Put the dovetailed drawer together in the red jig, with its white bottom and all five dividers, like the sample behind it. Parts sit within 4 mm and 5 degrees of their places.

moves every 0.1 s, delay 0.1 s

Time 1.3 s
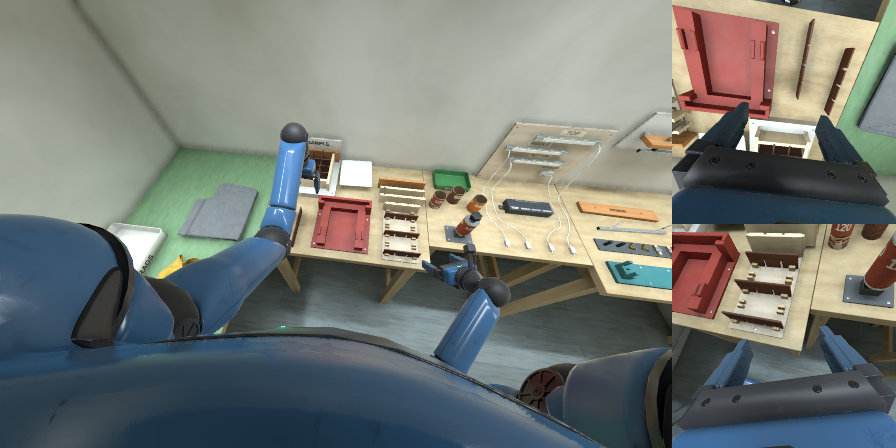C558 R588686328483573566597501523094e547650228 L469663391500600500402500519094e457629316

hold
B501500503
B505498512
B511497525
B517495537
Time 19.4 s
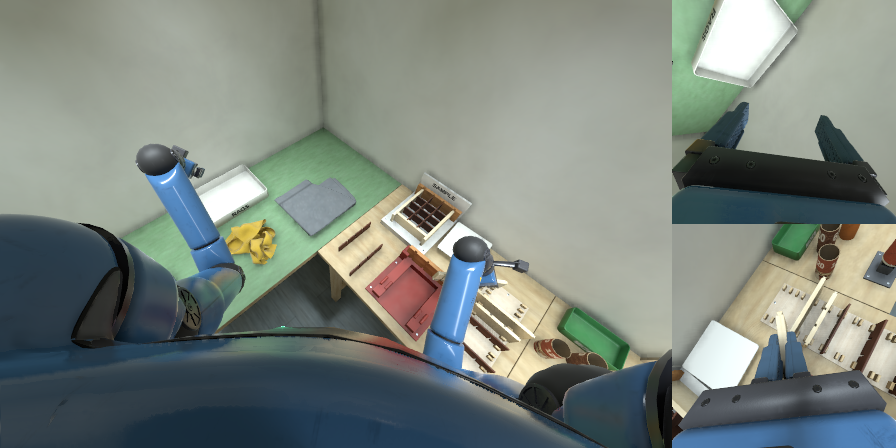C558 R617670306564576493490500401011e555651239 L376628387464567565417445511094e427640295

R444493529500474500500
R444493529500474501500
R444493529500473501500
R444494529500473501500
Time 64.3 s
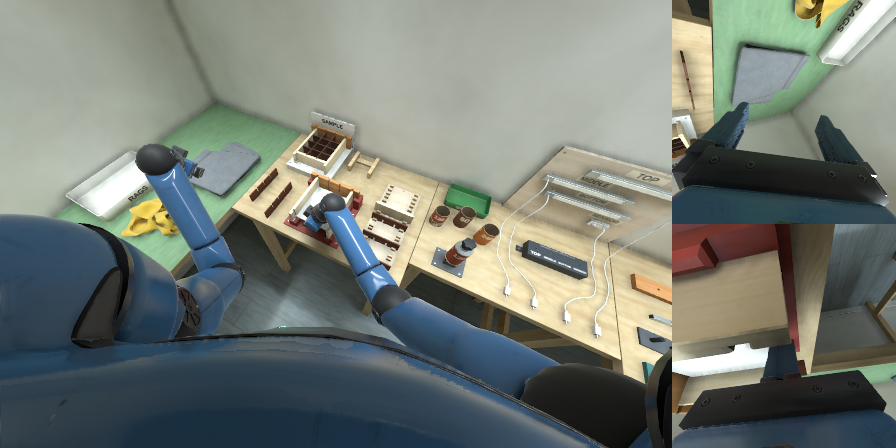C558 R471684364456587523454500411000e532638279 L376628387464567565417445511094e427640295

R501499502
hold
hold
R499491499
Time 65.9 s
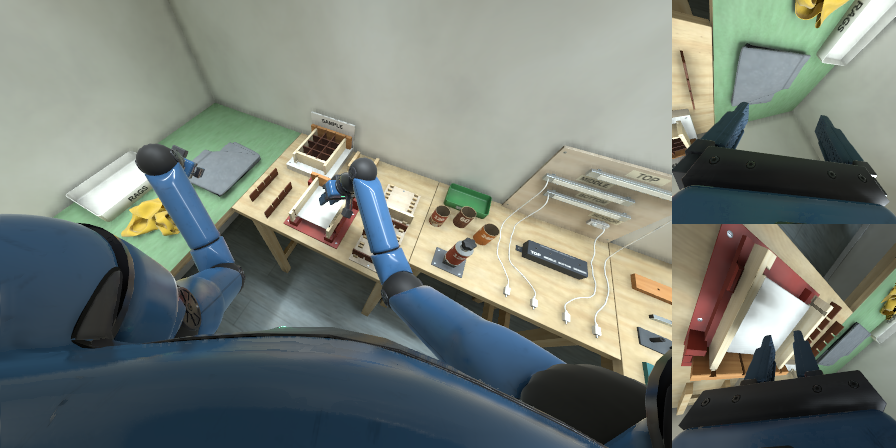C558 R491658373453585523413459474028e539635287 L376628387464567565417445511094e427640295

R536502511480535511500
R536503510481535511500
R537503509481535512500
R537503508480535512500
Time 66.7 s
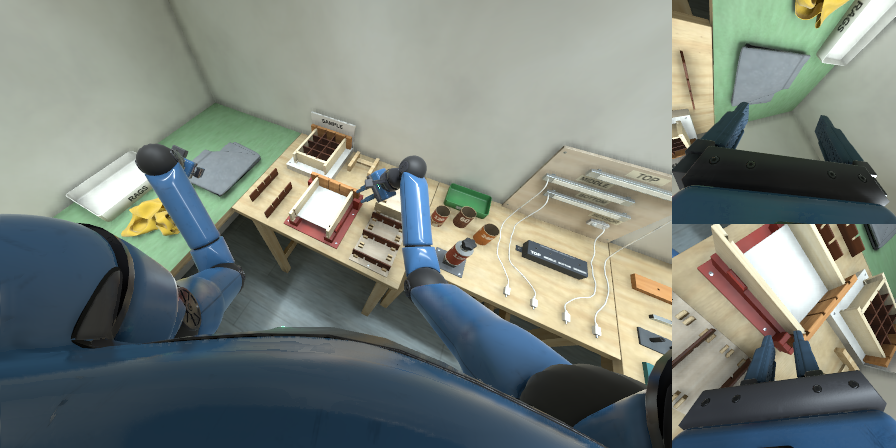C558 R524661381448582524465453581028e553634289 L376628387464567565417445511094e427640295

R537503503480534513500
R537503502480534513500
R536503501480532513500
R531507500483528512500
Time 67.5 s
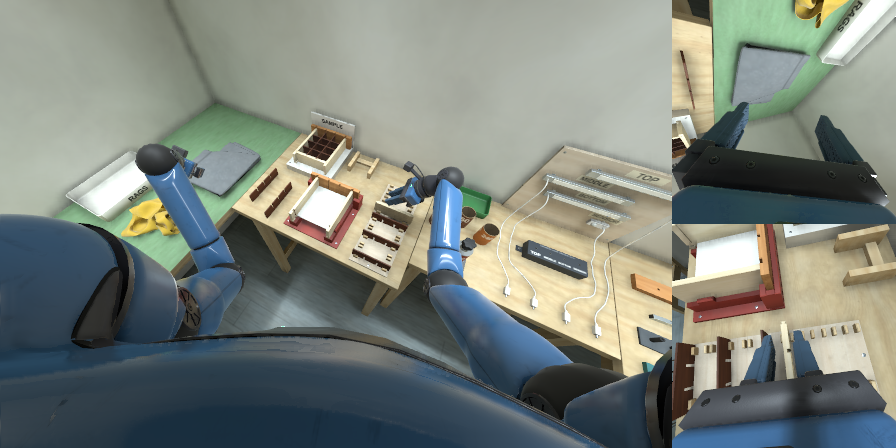C558 R549668382443577529546500589028e565635288 L376628387464567565417445511094e427640295

R500506500
R500502499
hold
hold
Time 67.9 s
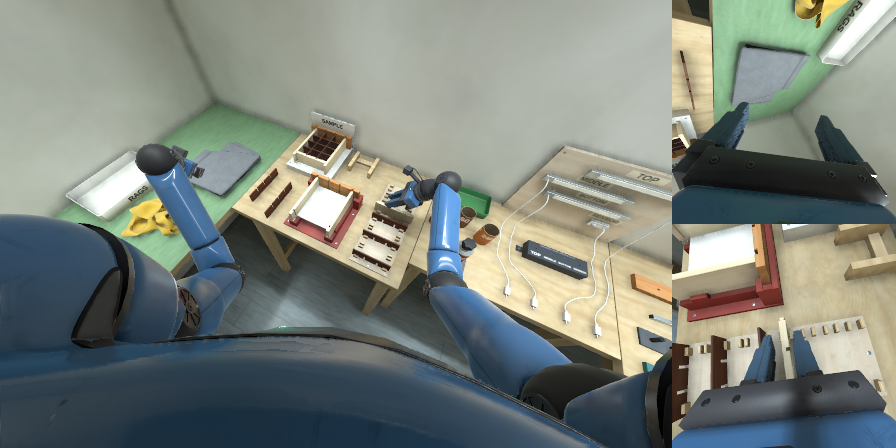C558 R549671382443577530546500589028e565635287 L376628387464567565417445511094e427640295

hold
R500503500
R500508499500500501500
R500514499
R501518499
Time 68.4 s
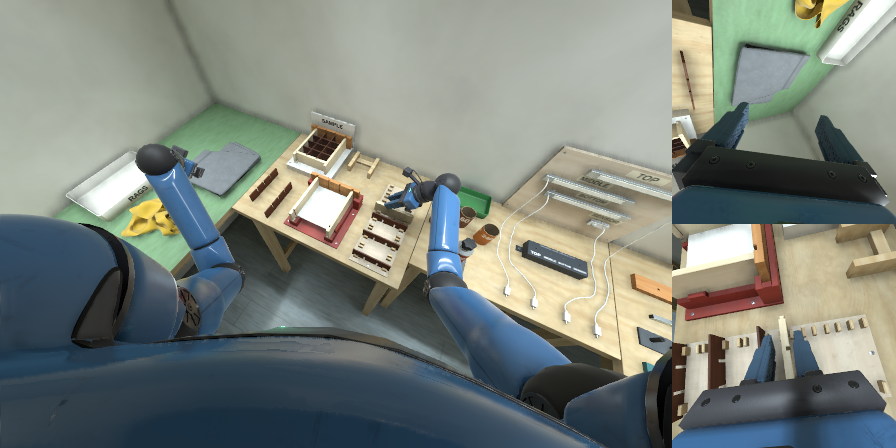C558 R549674382443576530546500589028e565635287 L376628387464567565417445511094e427640295

R501515499
R500510500500500500472
hold
R500501500
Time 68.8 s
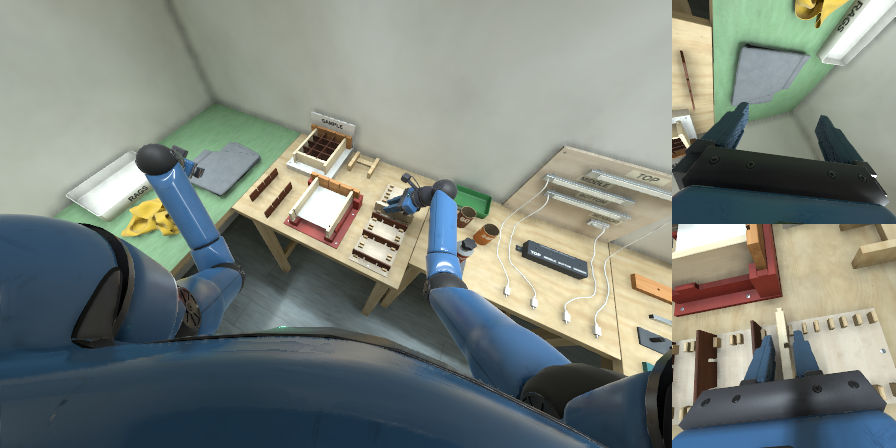C558 R549680382443576530546500589028e565636286 L376628387464567565417445511094e427640295

hold
hold
hold
R500498500
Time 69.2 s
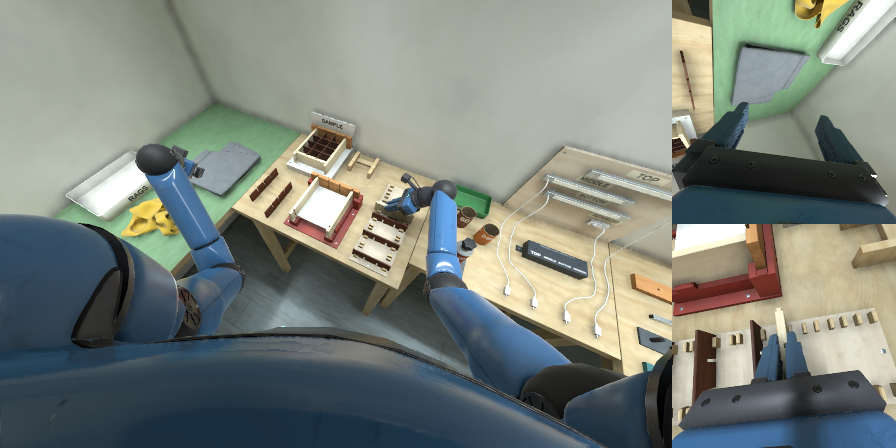C558 R549680382443576530546500589011e565636286 L376628387464567565417445511094e427640295

R500492500
R499483500
R497469499
R492457498
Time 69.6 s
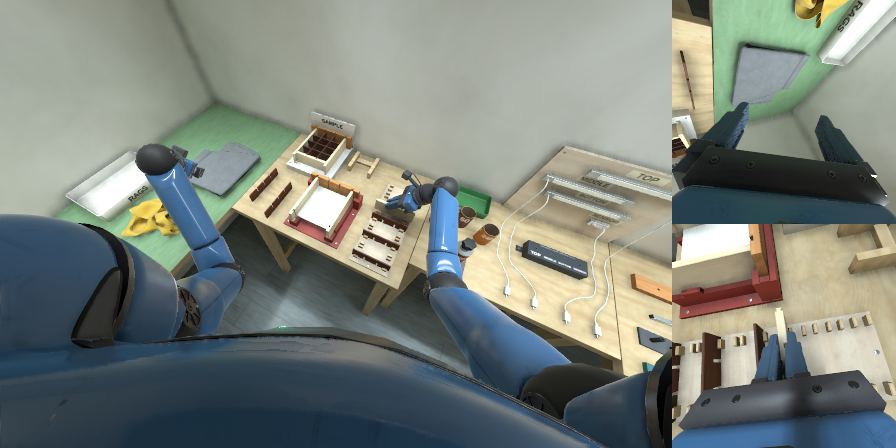C558 R549675382443576530546500589011e565636286 L376628387464567565417445511094e427640295

R480453496
R467457493500500499500
R454470490
R446483489
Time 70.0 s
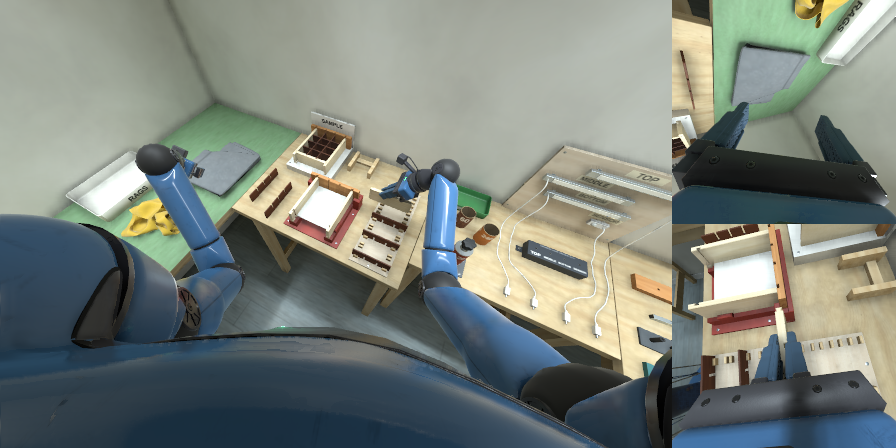C558 R538656380444577530547499588011e562636287 L376628387464567565417445511094e427640295

R442491489499500500500
R442495489
R443496488
R443495488500500499500
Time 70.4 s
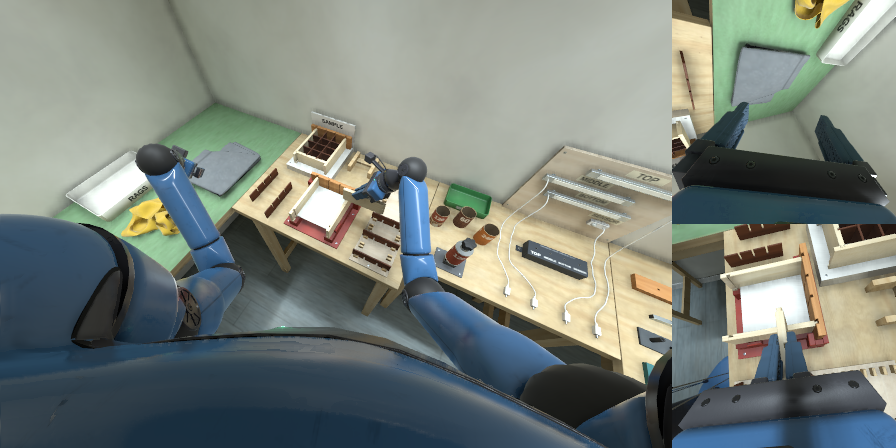C558 R513652375444578529547500588011e552638285 L376628387464567565417445511094e427640295

R442495488
R442495489
R443495489499499500500
R445496489499499499500
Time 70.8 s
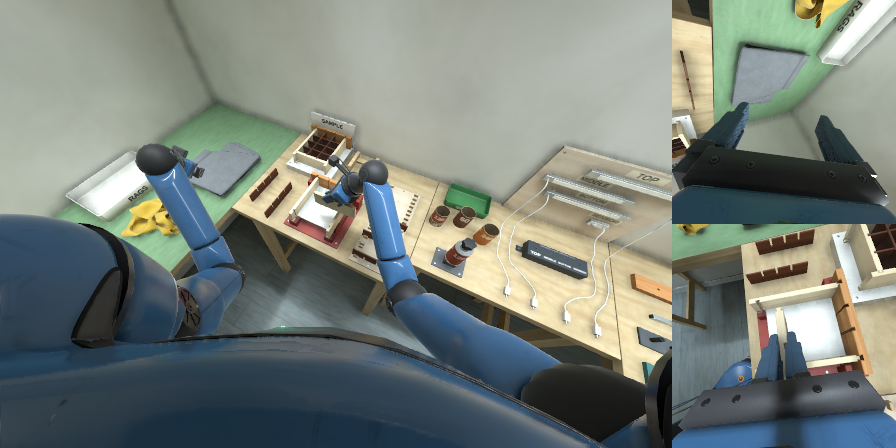C558 R487650370445579529547500589011e542638283 L376628387464567565417445511094e427640295

R455502491
R468510493
R483515496
R494516498
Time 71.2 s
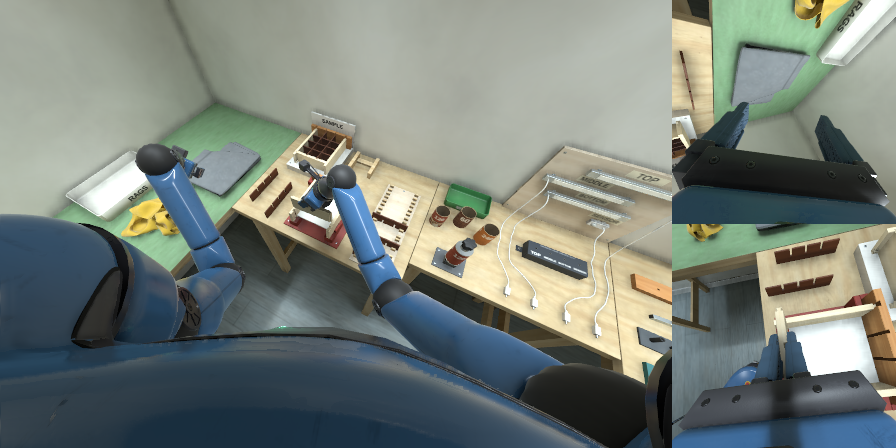C558 R470653366446579528546500589011e533636283 L376628387464567565417445511094e427640295

R499512500
R501505500
R501501500
hold
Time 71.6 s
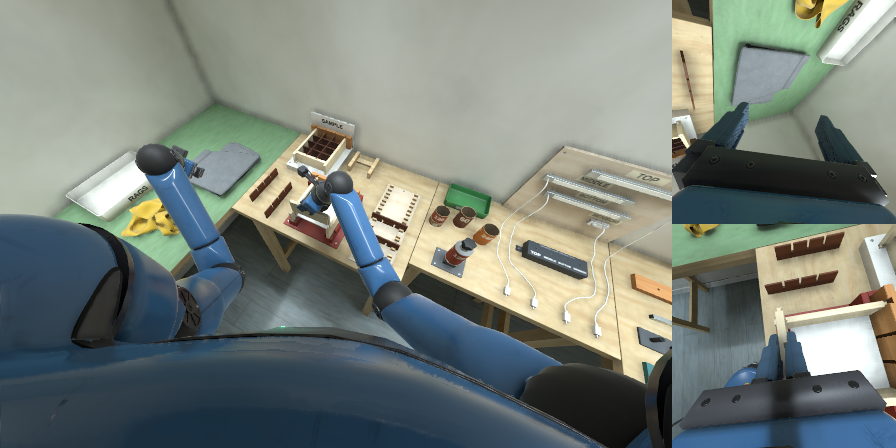C558 R469657366446579528546500589011e533637281 L376628387464567565417445511094e427640295

hold
R500500500
R500501501500501500500
R500502501
R500503500
R500504500
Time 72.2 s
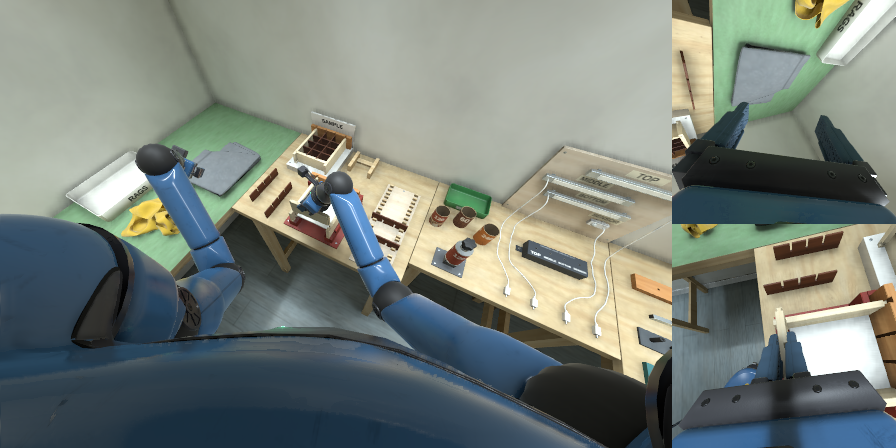C558 R469658367446579529547500588011e533637281 L376628387464567565417445511094e427640295

R500504500
R500503500
R499502500
R499502500
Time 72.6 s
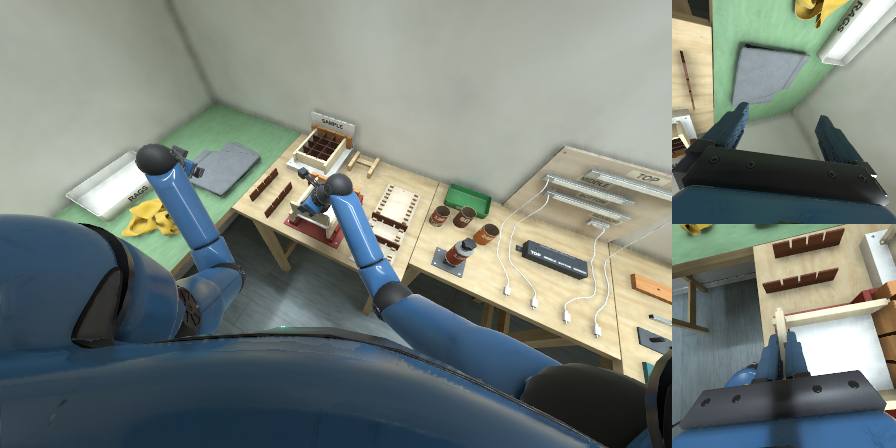C558 R469659367446579529547500588011e533637281 L376628387464567565417445511094e427640295

R500502500501500501500
R501502500501500502500
R501502499501500503500
R501503499501500503500
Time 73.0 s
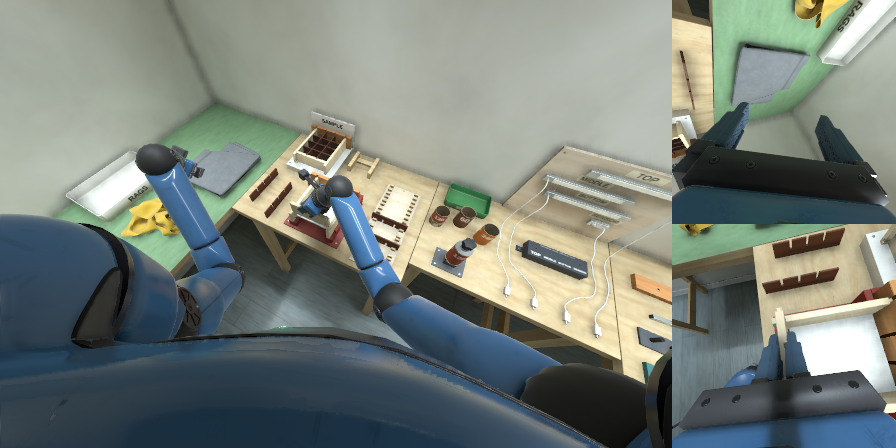C558 R469661367445578529547500588011e534637280 L376628387464567565417445511094e427640295

R501504499
R500505499
R500505500
R500505500
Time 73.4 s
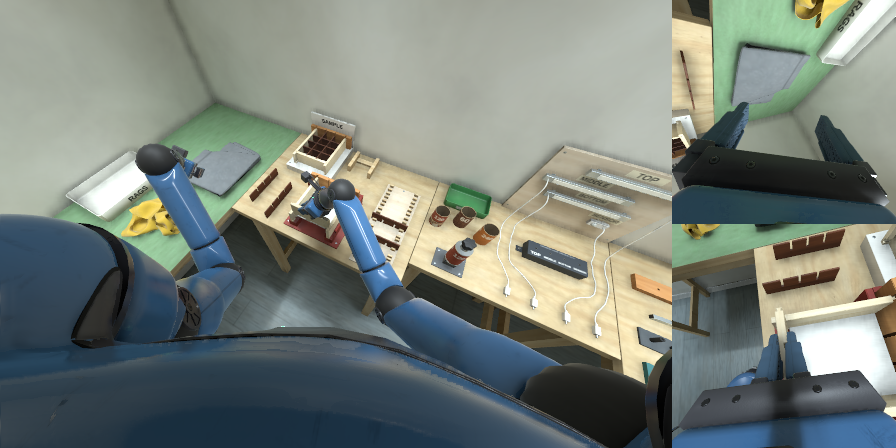C558 R469662367443576530547500588011e535638279 L376628387464567565417445511094e427640295

R500505500
R500505499
R500504499
R500504500
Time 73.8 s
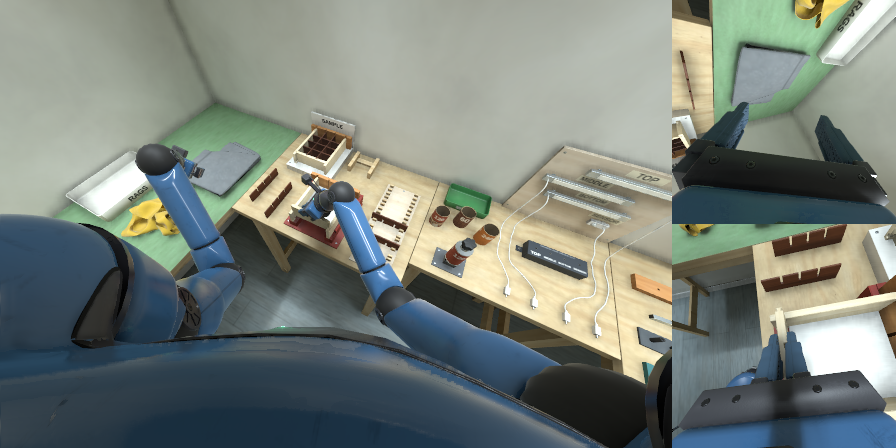C558 R469665367443577530547500588011e535639278 L376628387464567565417445511094e427640295

R500505500
R500505500
R500505500
R500504500
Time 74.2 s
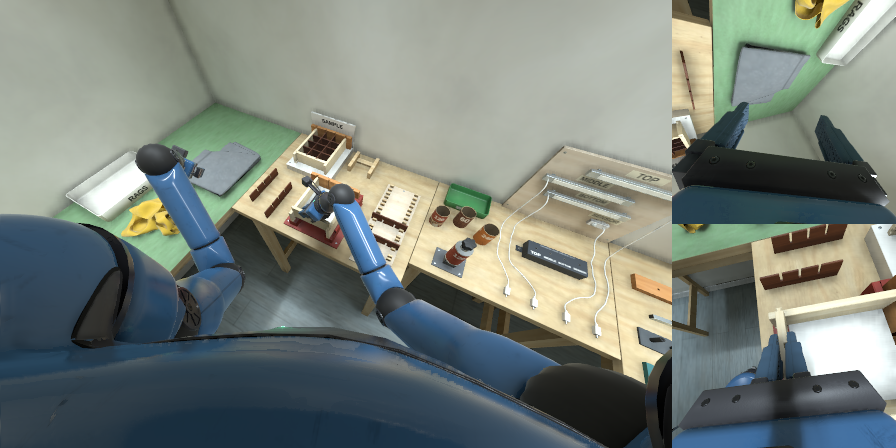C558 R469667367443576530547500588011e535639278 L376628387464567565417445511094e427640295

R500505500
R500505500
R500505499
R500505499
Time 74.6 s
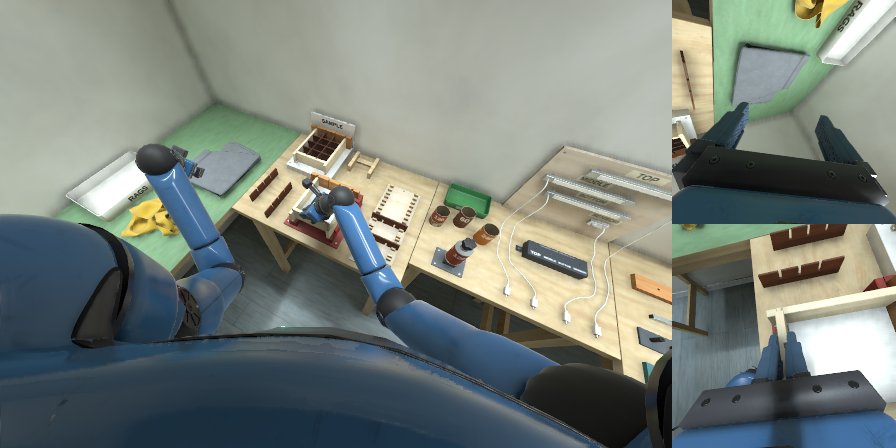C558 R469670367443576530547500588011e535639278 L376628387464567565417445511094e427640295

R500505500
R500505500
R500504500
R500504500
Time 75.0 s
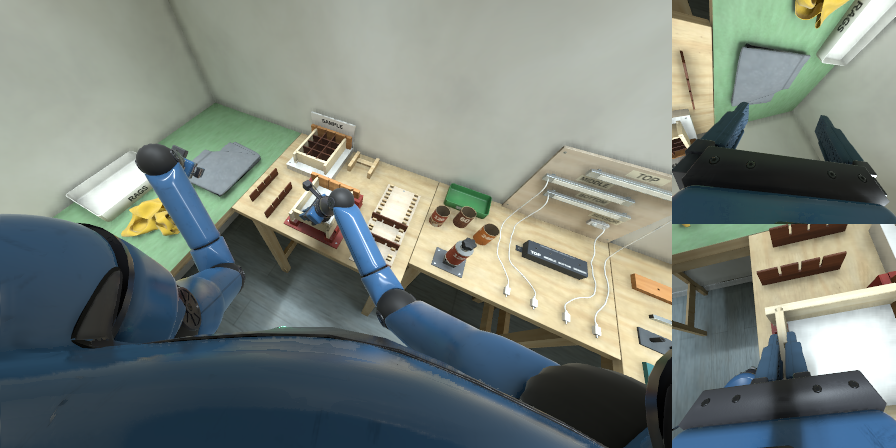C558 R469672367443576530547500588011e535639277 L376628387464567565417445511094e427640295

hold
hold
R500501500500500500514
hold
hold
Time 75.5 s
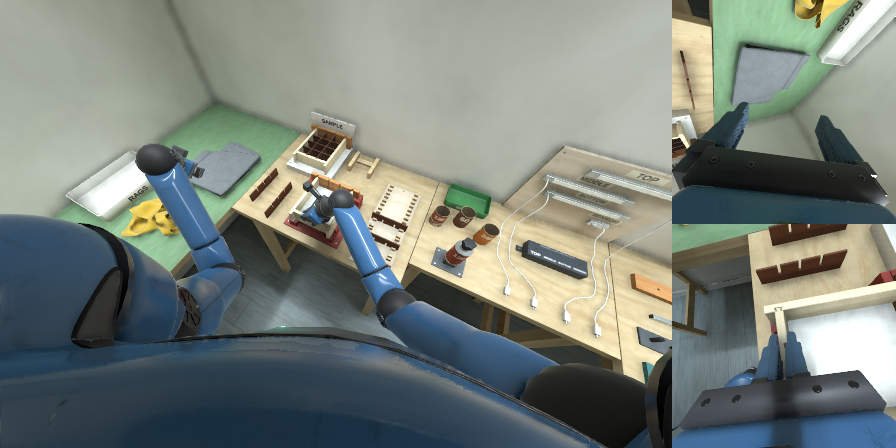C558 R469673367443576530547500588011e535639277 L376628387464567565417445511094e427640295

hold
hold
hold
R500496499 L502501501500500499495
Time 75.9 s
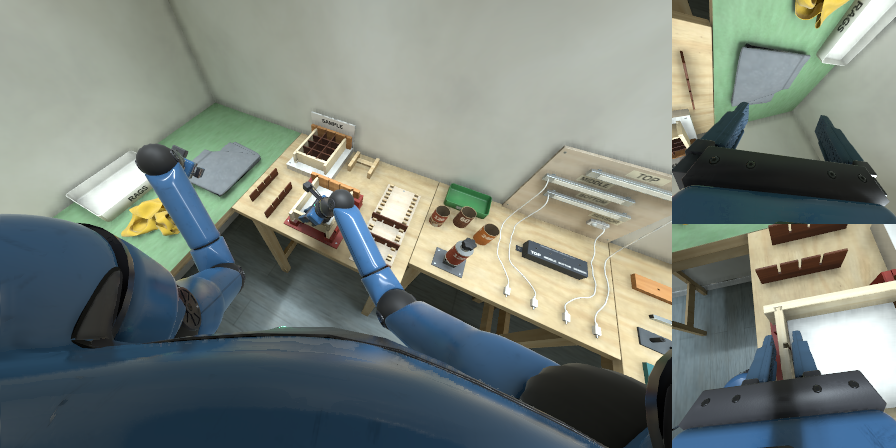C558 R469673367443576530547500588025e535639277 L376628387464567565417445511094e427640295

R500488499 L507505505499501498500
R503479500500500499500 L514513511498503495483
R510471501501501498500 L524523519497506491500
R522471503502503496500 L533531526496508488478
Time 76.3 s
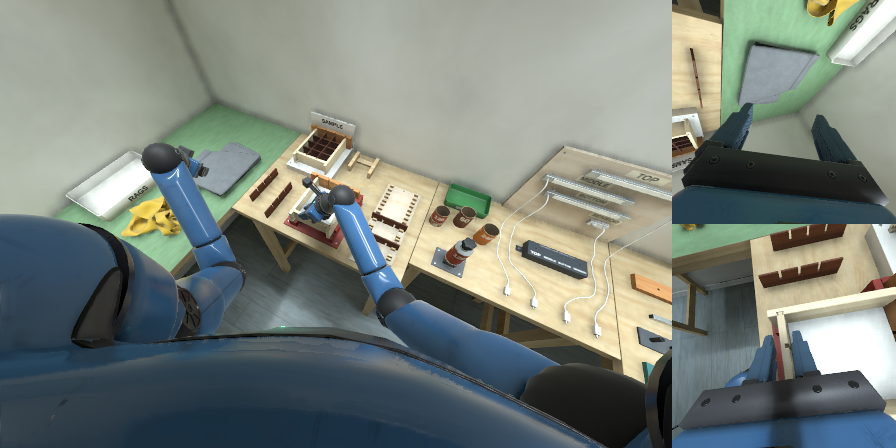C558 R470667367444577530547500588025e535639278 L381632391470570565415450515077e427640296

R542481505504505492500 L539536530496509486500
R558491506505507489500 L542537531496510484484
R565495506505508489500 L544537532496510484500
R568495507506509488500 L543537532497510484484
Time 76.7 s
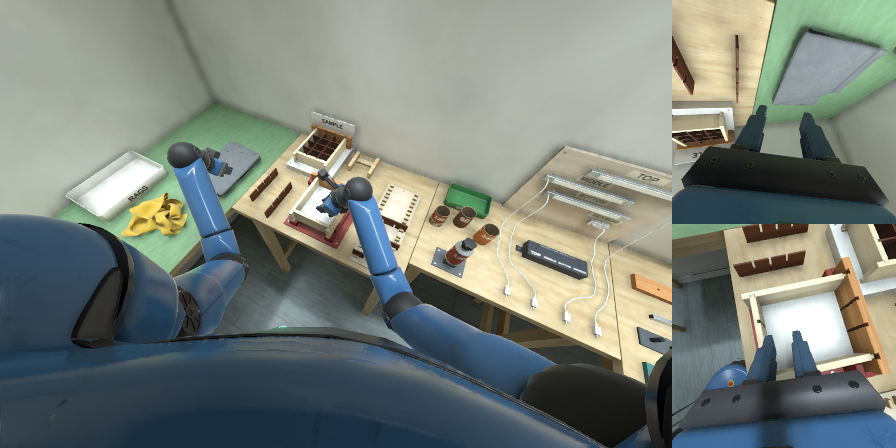C558 R490659369457581540554488584025e539641276 L398648404496578562409471530047e429638301

R569495507507509488500 L542537532498510484500
R569494507507509488500 L540537530498510485488
R569494507508509488500 L535537526499509487500
R568494507508509488500 L526535520500506490500
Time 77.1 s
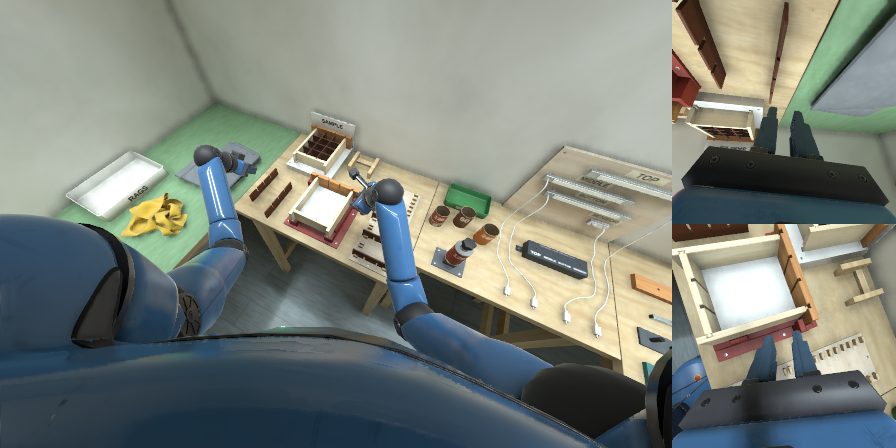C558 R520656372477582553561470574025e546644271 L416665418522579558411493544022e429633308

R564494506508508489500 L514529510500503494500
R555494505507507491500 L504520503
R539496503505505493500 L500511499
R522497502503503496500 L499504499
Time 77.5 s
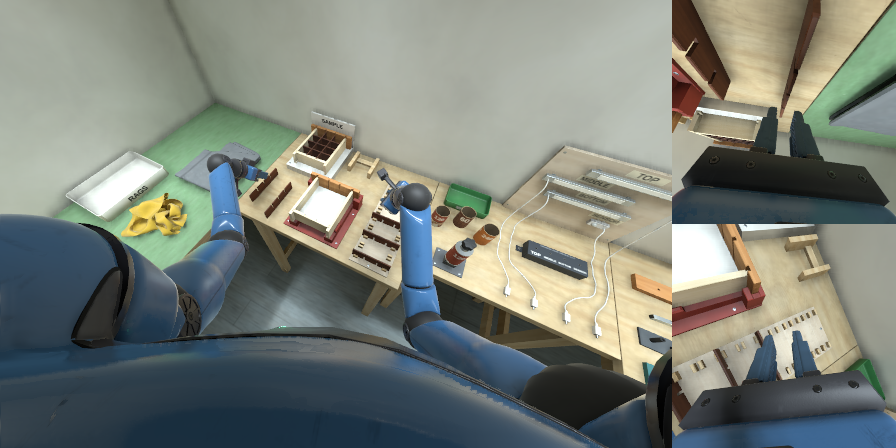C558 R545654374495578563563454562025e552646267 L421676422531577556412500548022e429629313

R509498501
hold
R500500500500500499500
hold
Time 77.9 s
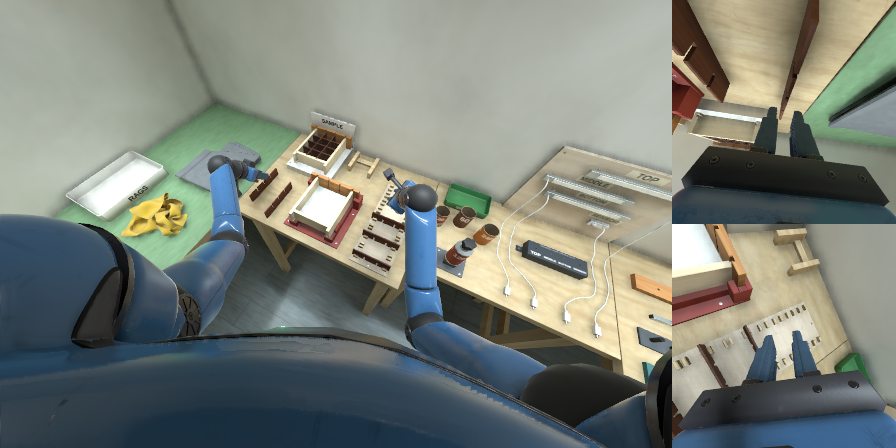C558 R549653375498577564563451561025e553646266 L421677422531577556412500548022e429629313

hold
L500503499
L500507499
L499513499
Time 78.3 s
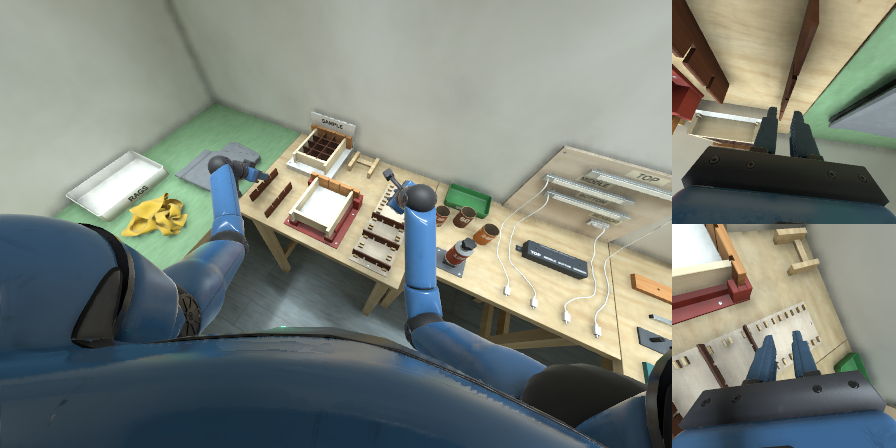C558 R549653375498577564562451561025e553646266 L421678422531577556412500548022e429630313

L499517499
L500515500
L500509500500500500479
L500504500
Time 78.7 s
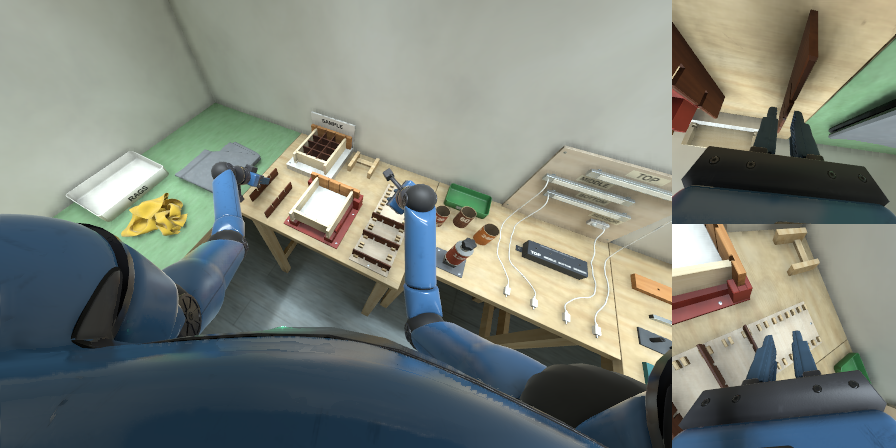C558 R549654374498577564562451561025e553646266 L421684421531577556412500548022e429629313

hold
hold
hold
hold
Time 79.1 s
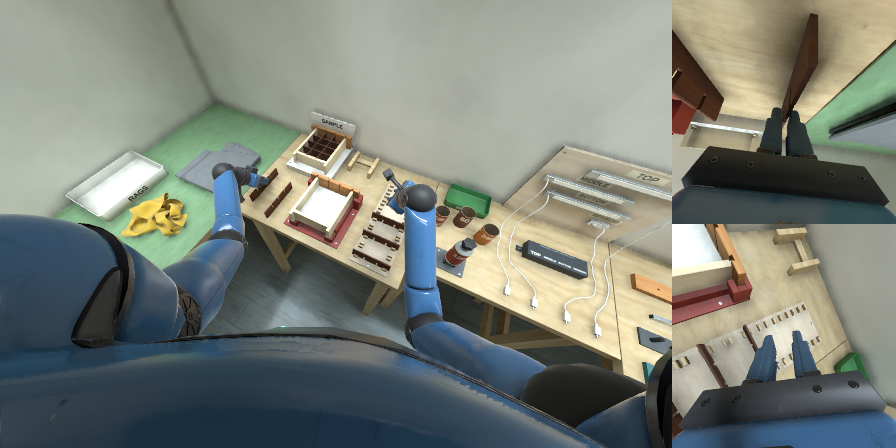C558 R549654375498577564562451561025e553646266 L421685422531577556412500548006e429629313

hold
hold
L500498499
L500492499
L500484500
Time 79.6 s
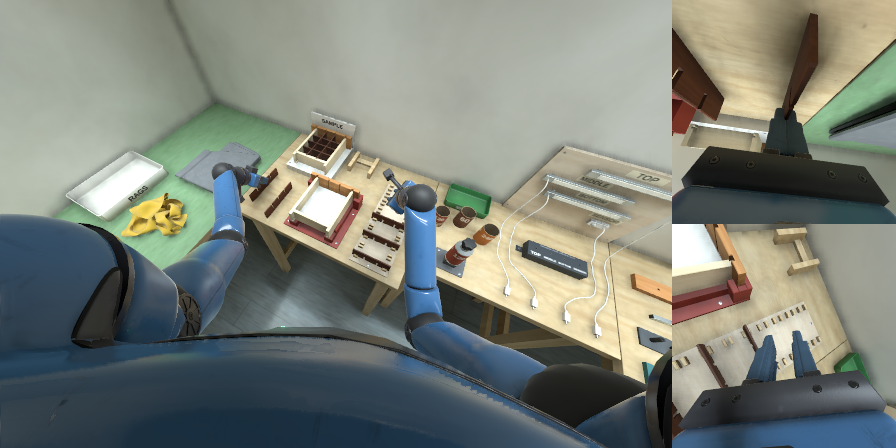C558 R549654375498577564562451561025e553646266 L421684421531577556412500548004e429629313

L503469499
L508456496
L518453490
L530456484
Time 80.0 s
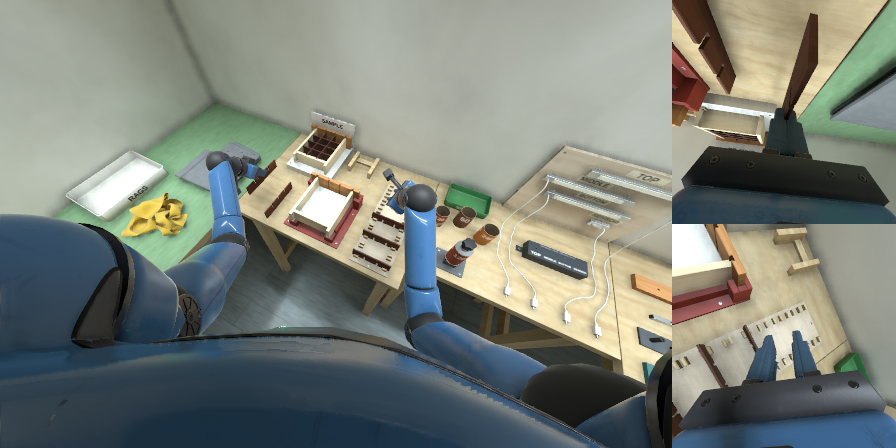C558 R549654374498577564562451561025e553646266 L423669420530577557412500548004e430631311

L542468478
L549480474
L552488473
L554492472
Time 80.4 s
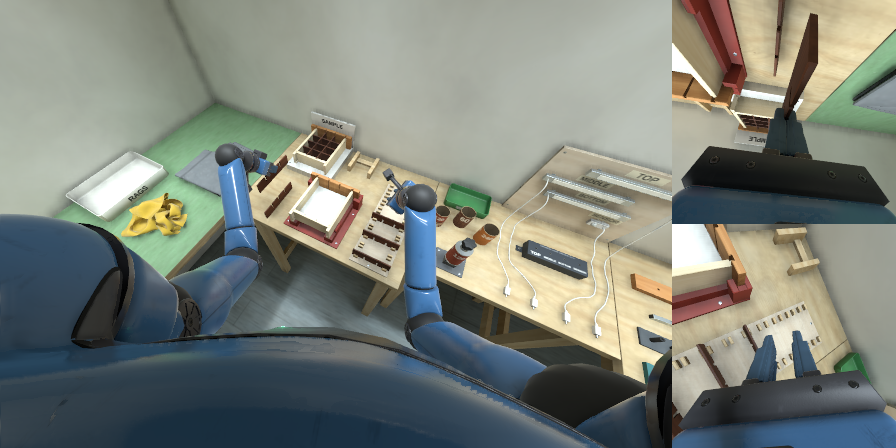C558 R549654375498577564562451561025e553646266 L442657410530577557412499548004e438637304

L554493472
L553493472
L553493472
L553493472500499500500
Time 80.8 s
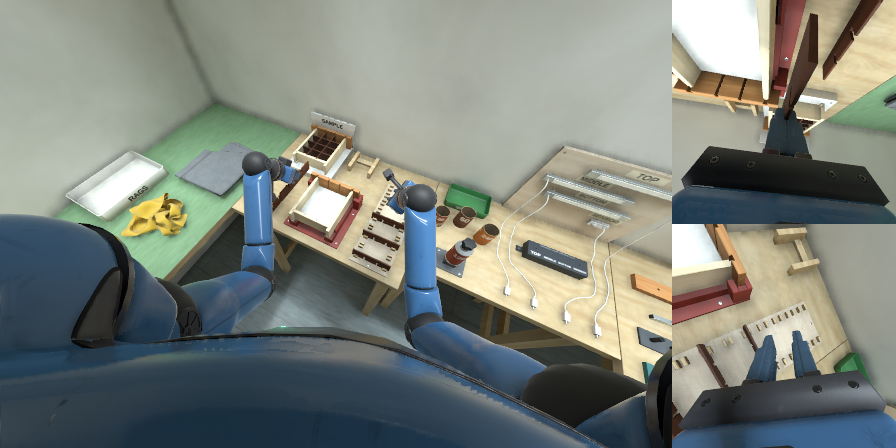C558 R549654375498577564562451561025e553646266 L465654398530577557412500548004e447643294

L552493473
L550494474
L541500478
L530508484
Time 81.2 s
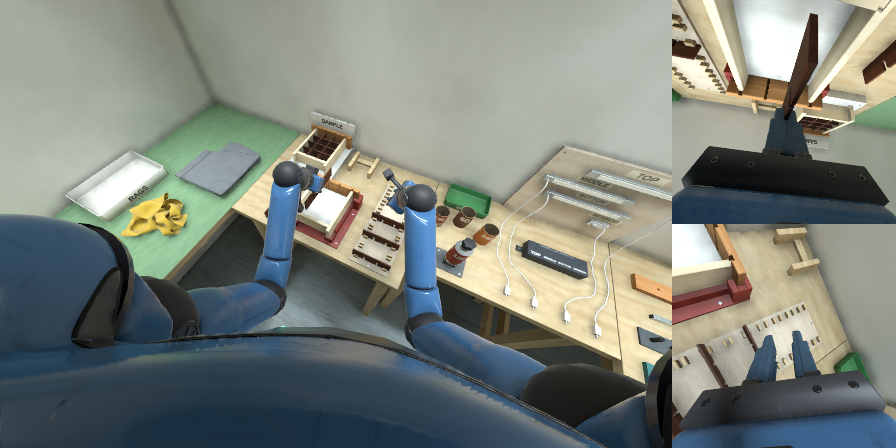C558 R549654375498577564562451561025e553646267 L487651386529577557411499547004e454646286

L516515491
L505517497
L500512500
L500505500
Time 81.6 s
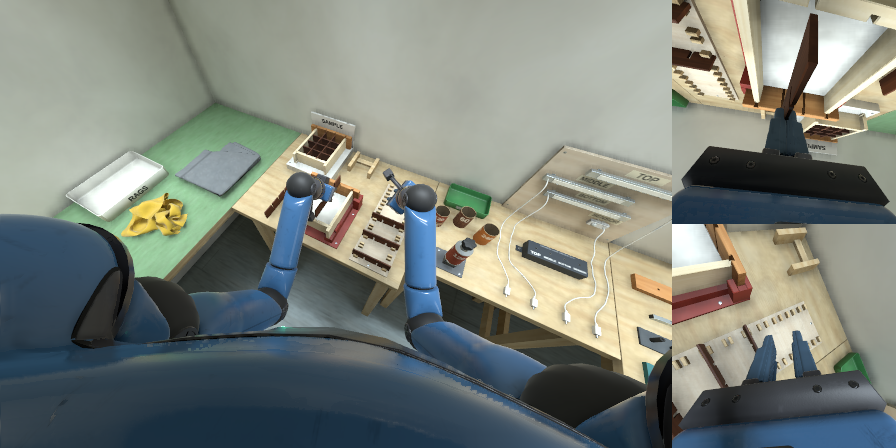C558 R549654375498577564562451561025e553646266 L493657383530577557412500547004e455647281

hold
L500500500
hold
hold
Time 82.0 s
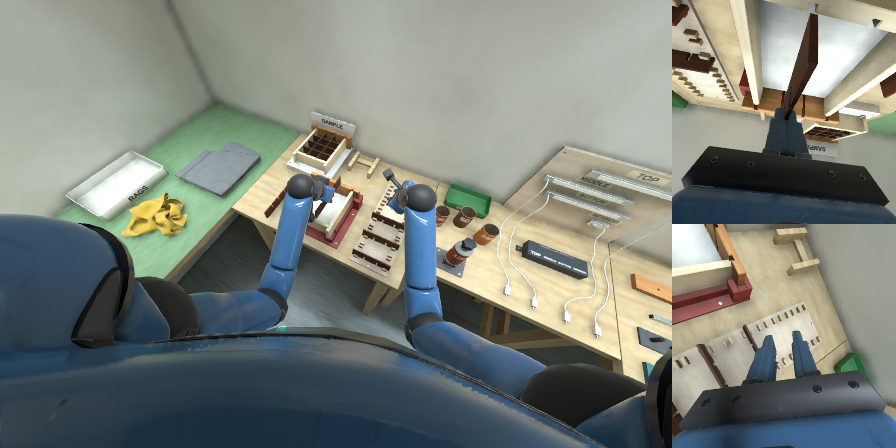C558 R549654375498577564562451561025e553646266 L493658383530577557412500547004e455648281

hold
L500500500499500499500
hold
L500502500
L500504500
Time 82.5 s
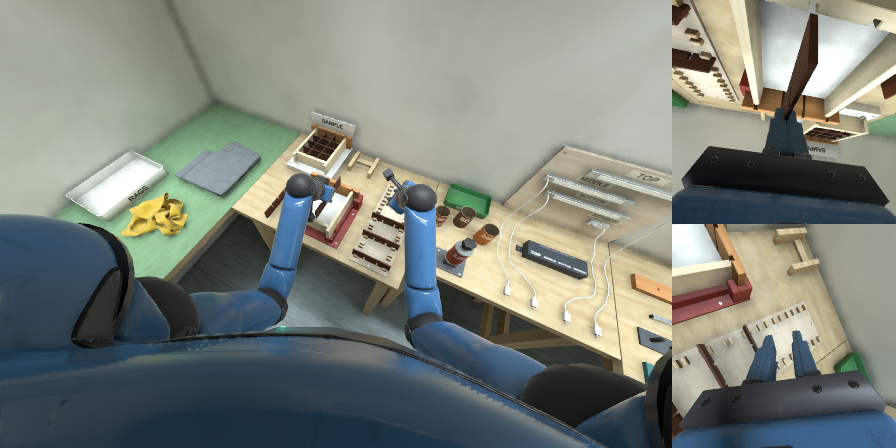C558 R549654375498577564562451561025e553646266 L493658383530577556412501547004e455648281

L500505500
L500504500
L501503501
L501503502
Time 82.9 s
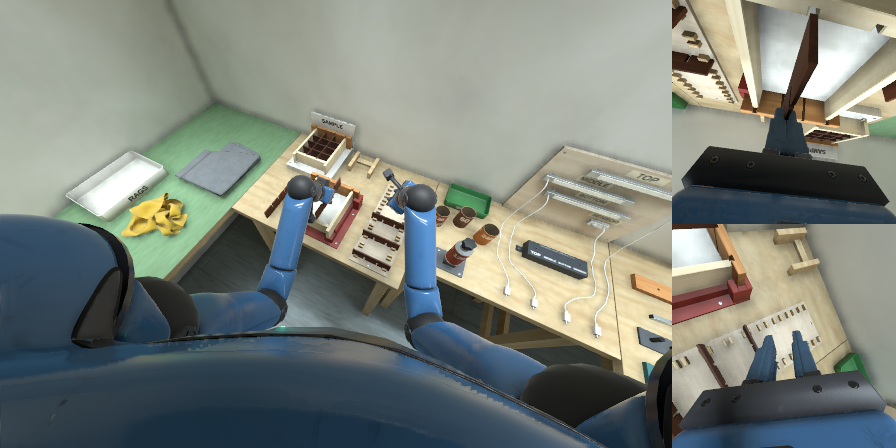C558 R549654375498577564562451561025e553646266 L493660383530577556412501547004e455648280

L501503502
L500504501
L500504500
L500505500
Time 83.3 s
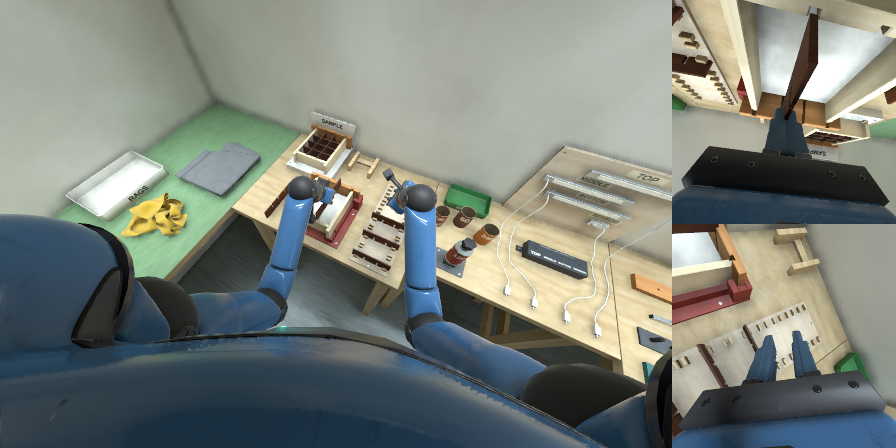C558 R549653375498577564562451561025e553646267 L494662384530577556412501547004e455648281

L500505499
L500505499
L500506499
L500506499
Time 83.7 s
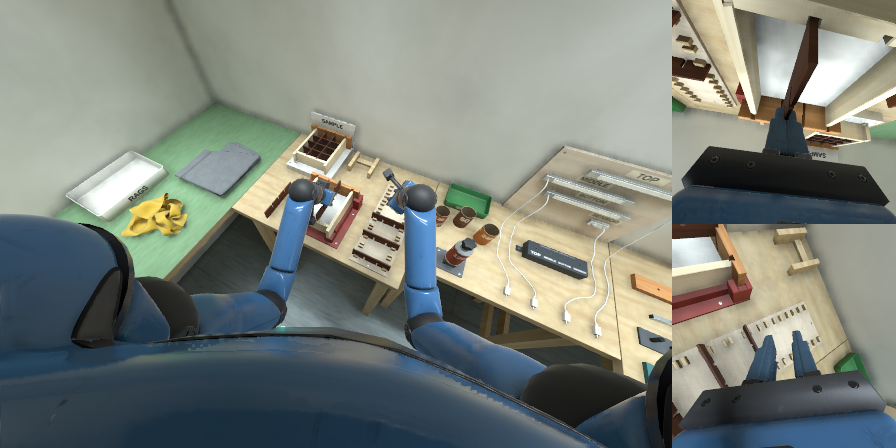C558 R549654375498577564562451561025e553646266 L494664384530577556412501547004e455648279

L500505500
L500505500
L500505500
L500505500
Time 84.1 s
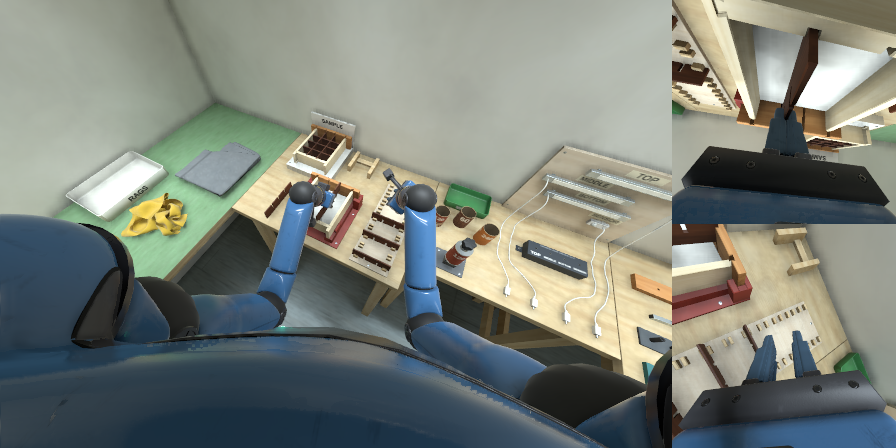C558 R549653375498577564562451561025e553646266 L494667384530577556412501547004e454648279

L500505500
L500506500
L500506500
L500505500
